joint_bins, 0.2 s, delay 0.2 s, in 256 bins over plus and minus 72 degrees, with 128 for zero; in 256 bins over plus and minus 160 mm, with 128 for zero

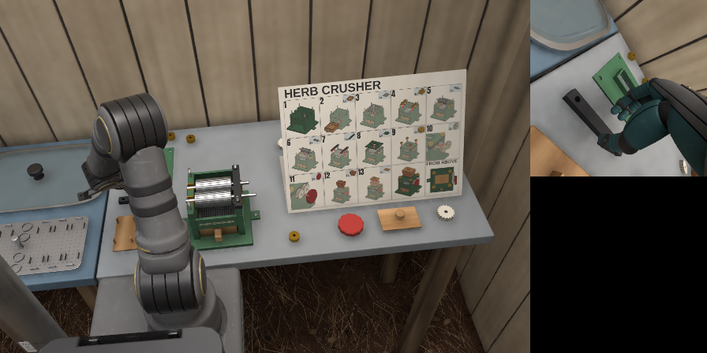R joints -1 22 31 129 -91 35 104, 432 138 37, 0 -20 -98, 100 2 0, 31, tips 13 17 104, 17 60 106, 3 61 105. Torso joints 532. Base. Camera -371 -164 956, 66 0 -75, -6 -100 -5

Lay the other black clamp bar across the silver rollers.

128 128 128 128 127 128 128 54 128 130 128 128 125 128 128 125 128 128 128 128 128
